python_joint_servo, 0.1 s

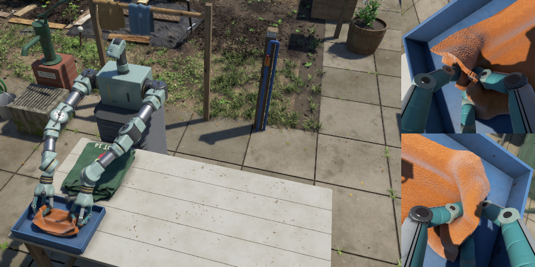R joints 90 3 -116 32 -105 43 -61, 835 -108 33, 70 4 -72, 3 -100 -3, 5, tips 0 -12 144, 7 5 145, -10 4 143. L joints 90 1 -119 31 -104 43 -58, 834 94 34, 70 -3 -71, -2 -100 3, 9, tips 0 13 145, 10 -6 145, -10 -6 144. Torso joints 248. Base. Camera 1623 906 1523, -71 -20 -68, -27 96 1
right.servo_j([1.570, 0.058, -2.025, 0.552, -1.828, 0.752, -1.073])
right.gripper.move(0.005)
right.move_thumb(0.000, -0.012, 0.144)
right.move_index(0.007, 0.005, 0.145)
right.move_middle(-0.010, 0.004, 0.143)
left.servo_j([1.579, 0.021, -2.081, 0.540, -1.808, 0.748, -1.016])
left.gripper.move(0.009)
left.move_thumb(0.000, 0.013, 0.145)
left.move_index(0.010, -0.006, 0.145)
left.move_middle(-0.010, -0.006, 0.144)
torso.move(0.248)
base.move(0.000, 0.000, 0.000)

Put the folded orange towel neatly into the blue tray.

right.servo_j([1.586, 0.066, -2.036, 0.573, -1.842, 0.758, -1.046])
right.gripper.move(0.021)
right.move_thumb(0.000, 0.008, 0.131)
right.move_index(-0.020, -0.011, 0.120)
right.move_middle(0.015, -0.009, 0.123)
left.servo_j([1.594, 0.038, -2.089, 0.576, -1.820, 0.750, -0.994])
left.gripper.move(0.023)
left.move_thumb(0.000, -0.010, 0.130)
left.move_index(-0.018, 0.011, 0.120)
left.move_middle(0.019, 0.011, 0.120)
